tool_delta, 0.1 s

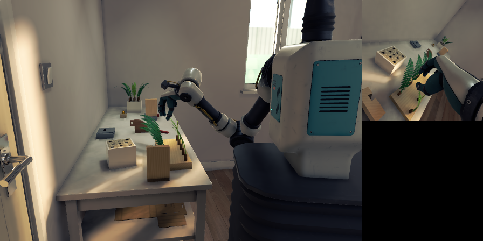R -65 255 1042, -18 97 15, -55 -23 80, 25, tips 15 27 124, 23 67 125, 6 67 125, -10 40 66, -22 39 60. Base. Camera 1269, 0 26 97, 100 -1 0

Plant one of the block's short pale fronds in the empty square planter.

R500500499500500500501t500500500i500500500m500500500r500500500l500500500 B485488508
